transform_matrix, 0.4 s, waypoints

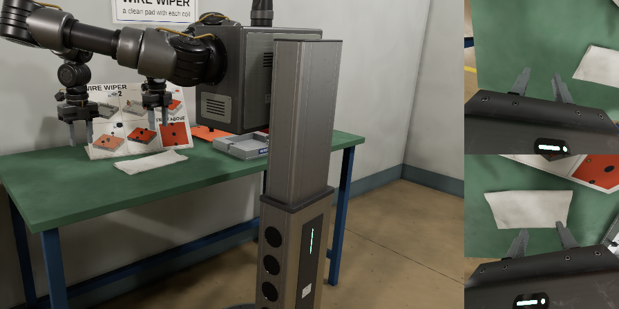R 480 61 140, -1 -1 -100, 19 -98 0, 56. L 471 363 137, 0 0 -100, -1 -100 0, 44. Base. Camera -685 864 481, 66 -68 -31, -71 -70 2
right matrix: 0.982 0.190 -0.009 0.480 0.190 -0.982 -0.007 0.061 -0.010 0.005 -1.000 0.140; gripper: 0.056
left matrix: 1.000 -0.009 0.003 0.471 -0.009 -1.000 -0.002 0.363 0.003 0.002 -1.000 0.137; gripper: 0.044
base: 0.000 0.000 0.000

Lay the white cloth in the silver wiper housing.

right matrix: 1.000 -0.014 0.002 0.495 -0.014 -1.000 -0.004 0.096 0.002 0.004 -1.000 0.118
left matrix: 1.000 -0.009 0.002 0.470 -0.009 -1.000 0.003 0.371 0.002 -0.003 -1.000 0.137
base: 0.000 0.000 -0.001
